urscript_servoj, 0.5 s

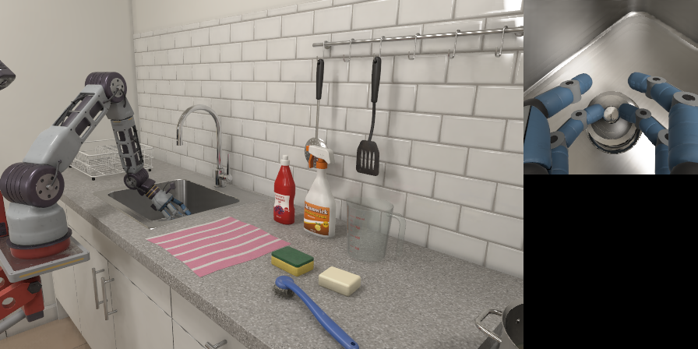R joints -25 45 123 81 -44 74, 827 60 72, 53 -51 -68, -70 -71 0, 36, tips 18 -26 147, 18 26 147, -18 16 144, -18 -16 144. Torso joints 387. Camera 39 -1270 634, 66 71 -24, 74 -68 1
servoj([-0.4384, 0.7780, 2.1468, 1.4168, -0.7723, 1.2844])
rq_move(182)
set_thumb([0.018, -0.026, 0.147])
set_index([0.018, 0.026, 0.147])
set_middle([-0.018, 0.016, 0.144])
set_ring([-0.018, -0.016, 0.144])
set_torso([0.387])

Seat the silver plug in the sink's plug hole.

servoj([-0.4372, 0.8346, 2.1426, 1.3644, -0.7803, 1.3559])
set_thumb([0.018, -0.027, 0.147])
set_middle([-0.018, 0.005, 0.140])
set_ring([-0.018, -0.005, 0.140])
